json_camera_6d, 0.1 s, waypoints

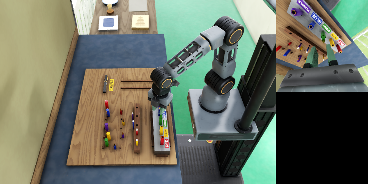R 97 74 1179, 1 69 73, 80 43 -41, 27. Base. Camera 1088, -1 -68 -73
{"arm": {"position": [0.097, 0.074, 1.179], "rotation": [0.596, -0.588, 0.547, 0.803, 0.430, -0.414], "gripper": 0.027}, "base": [0.000, 0.000, 0.000]}

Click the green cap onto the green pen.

{"arm": {"position": [0.052, 0.089, 1.169], "rotation": [0.524, -0.623, 0.581, 0.852, 0.376, -0.365], "gripper": 0.027}, "base": [0.000, 0.000, 0.000]}
